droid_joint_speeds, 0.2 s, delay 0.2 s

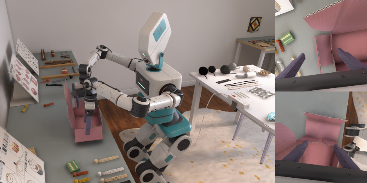R joints 112 32 -106 93 -71 84 -26, 482 -140 88, 1 1 -100, -99 11 -1, 95. L joints 103 28 -91 87 93 -94 49, 533 138 116, 15 4 -99, -14 -99 -6, 120. Torso joints 194. Base. Camera 717 1238 907, -36 -81 -46, -92 38 4

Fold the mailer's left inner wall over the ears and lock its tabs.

[0.00, -0.02, 0.00, -0.01, 0.00, 0.01, 0.01, 0.25, -0.28, 0.42, 0.25, 0.04, 0.10, 0.47, -0.27, 0.06, 0.001, 0.000, 0.000, 0.00]
